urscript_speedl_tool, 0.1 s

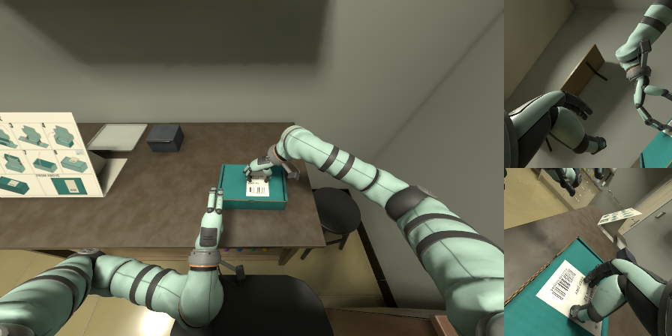R 21 481 328, 0 100 0, -99 0 13, 43, tips 12 12 104, 18 67 105, 3 67 105. L -84 387 199, -4 39 92, -9 92 -39, 43, tips 12 -11 104, 18 -67 105, 3 -67 105. Base. Head 0 45. Camera 564, 0 79 62, 100 0 0

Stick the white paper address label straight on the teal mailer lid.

speedl(in_tool([0.128, -0.012, -0.011, 0.00, 0.00, 0.00]), a=5) # right
rq_move(120) # right
set_thumb([0.000, 0.000, 0.000]) # right
set_index([0.000, 0.000, 0.000]) # right
set_middle([0.000, 0.000, 0.000]) # right
speedl(in_tool([0.000, 0.000, 0.000, 0.00, 0.00, 0.00]), a=5) # left
rq_move(119) # left
set_thumb([0.000, 0.000, 0.000]) # left
set_index([0.000, 0.000, 0.000]) # left
set_middle([0.000, 0.000, 0.000]) # left
set_base([0.000, 0.000, 0.00])
set_head([0.00, 0.00])
